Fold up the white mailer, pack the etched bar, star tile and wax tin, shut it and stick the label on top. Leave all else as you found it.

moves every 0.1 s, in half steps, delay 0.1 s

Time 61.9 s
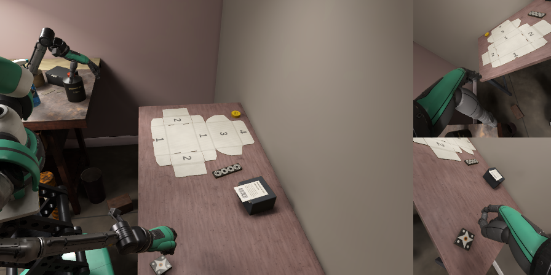C539 R478715372500600500577500564000t533578594i529610621m505540564r490538559l478538555e401622317 L371666550499600500411499454096t515512623i521394624m504394625r487393622l472396602e299684538

R522506515504496495500
R530508522506496494500e518544490
R539508529507496492500e522558490
R543510538507494492500e525566491
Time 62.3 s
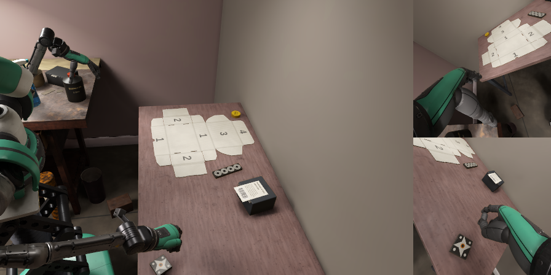C539 R483716376503600503575495566000t533578594i529610621m505540564r490538559l478538555e403627316 L371666550499600500411499454096t515512623i521394624m504394625r487393622l472396602e299684538

R549512544509494491500e533576498
R555514552510494490500e536584503
R558514562511494487500
R560514570509494488500
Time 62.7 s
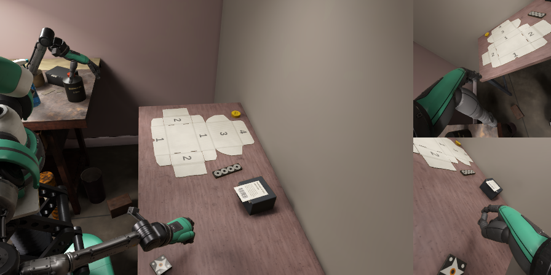C539 R494719385509599510572486568000t533578594i529610621m505540564r490538559l478538555e410643315 L371665550499600500411499454096t515512623i521394624m504394625r487393622l472396602e299684538

R561514579509496488500
R559512588509496488500
R556510599510496490500
R553508606510496490500
